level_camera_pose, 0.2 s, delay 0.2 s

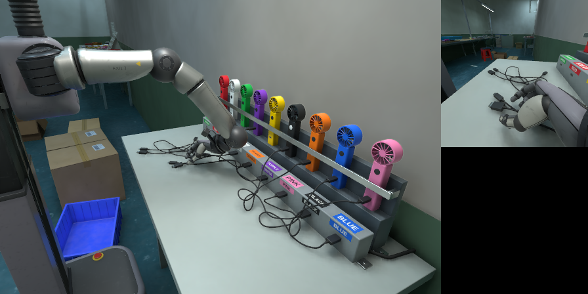R -106 439 821, -72 67 -18, -24 0 97, 19, tips 13 18 104, 13 61 105, 6 37 62, -8 34 55. Base. Camera 1269, 0 43 90, 100 -1 0
R474610455428567482476500597019t500500500i500500500m500500500r500500500 B500500500

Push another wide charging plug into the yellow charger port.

R468609454438576484475500597014t500502500i500497500m499500500r500500501
